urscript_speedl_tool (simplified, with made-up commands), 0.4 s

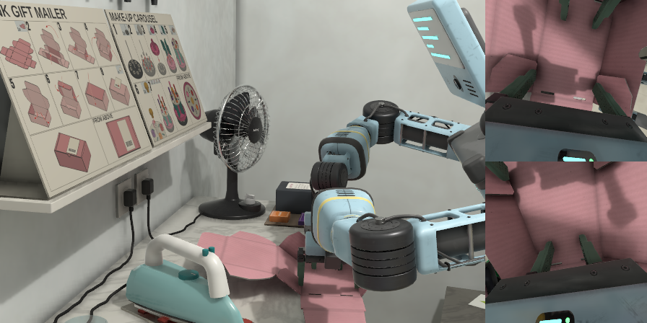R 206 542 1464, -1 99 -16, -100 0 7, 50. L 194 533 1339, 2 91 41, 100 1 -7, 110. Base. Camera 558, 0 20 98, 100 -1 0

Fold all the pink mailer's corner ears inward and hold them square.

right: speedl(in_tool([-0.005, 0.002, 0.000, 0.00, 0.01, -0.01]), a=5)
right: rq_move(47)
left: speedl(in_tool([0.005, -0.001, -0.002, 0.00, 0.00, 0.00]), a=5)
left: rq_move(79)
set_base([0.000, 0.000, 0.000])
